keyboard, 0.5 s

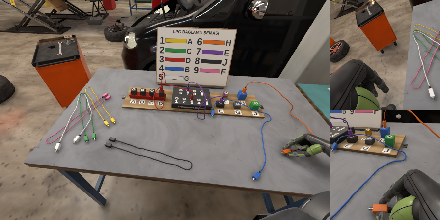R 492 538 306, -65 76 5, 7 0 100, 2, tips 13 34 124, 17 57 126, 7 45 62, -10 43 56, -22 42 51. L -514 342 258, 15 99 7, 45 0 -89, 12, tips 15 -28 124, 15 -65 125, 6 -44 74, -10 -40 66, -21 -39 60. Base. Head -16 45. Camera 1377, 0 71 70, 100 0 0

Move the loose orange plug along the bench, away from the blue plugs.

R> f3 x2 thumb 1 -9 4 index -2 9 5
